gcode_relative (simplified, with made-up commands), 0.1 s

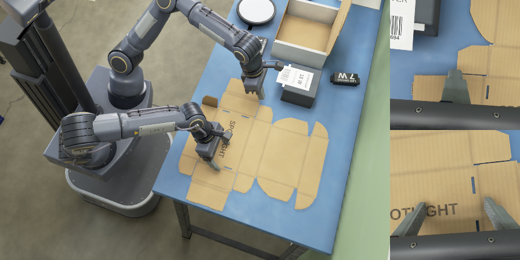R 545 -68 18, 43 0 -90, 1 -100 0, 90. L 605 178 50, 33 -6 -94, 2 -100 7, 0. Base. Camera 676 -559 1197, -19 41 -89, 93 36 -3

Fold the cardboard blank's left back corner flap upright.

T1 G91 G1 X0.0 Y0.0 Z0.0 A0.0 B0.0 C0.0 S90.0
T2 G91 G1 X3.3 Y0.3 Z-8.5 A0.4 B-0.3 C0.2 S0.0
